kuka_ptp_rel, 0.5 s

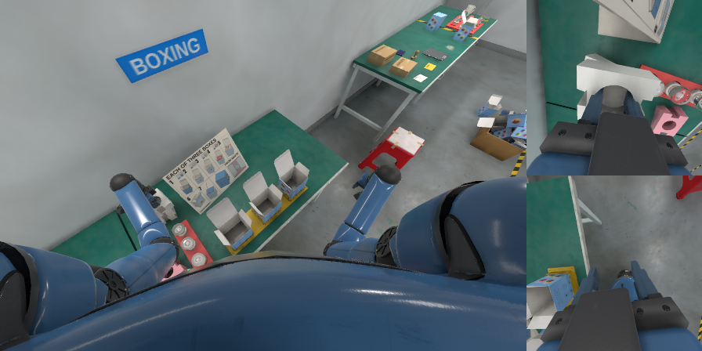R joints 43 3 110 0 -98 7, 384 -502 257, 18 -17 -97, -77 -64 -3, 60. L joints 34 16 82 1 -96 -83, 468 470 190, 4 0 -100, -75 -66 -3, 39. Torso joints 831. Base. Camera 97 -8 990, 50 -6 -87, -12 -99 0

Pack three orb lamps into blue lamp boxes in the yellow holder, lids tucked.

R: PTP_REL {A1 0.06, A2 -0.01, A3 0.02, A4 0.04, A5 0.00, A6 -0.05}
L: PTP_REL {A1 -2.70, A2 -10.76, A3 21.93, A4 2.35, A5 -7.99, A6 16.95}
L: GRIP(44.1)
